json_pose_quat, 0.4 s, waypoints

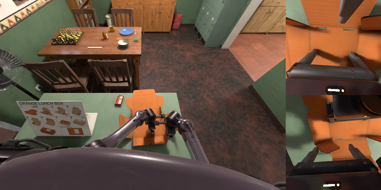R 361 -131 79, -2 -1 -100, 98 20 -2, 102. L 407 -30 16, 3 -16 -99, -98 -20 0, 110. Base. Camera 117 10 851, 56 7 -82, 13 -99 0
{"right": {"position": [0.361, -0.131, 0.079], "rotation": [0.006, -0.631, -0.776, 0.009], "gripper": 0.102}, "left": {"position": [0.407, -0.030, 0.016], "rotation": [0.053, 0.771, -0.631, 0.066], "gripper": 0.110}, "base": [0.000, 0.000, 0.000]}

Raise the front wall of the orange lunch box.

{"right": {"position": [0.406, -0.119, 0.084], "rotation": [0.001, -0.633, -0.774, 0.002], "gripper": 0.100}, "left": {"position": [0.405, -0.029, 0.003], "rotation": [0.054, 0.770, -0.632, 0.066], "gripper": 0.109}}
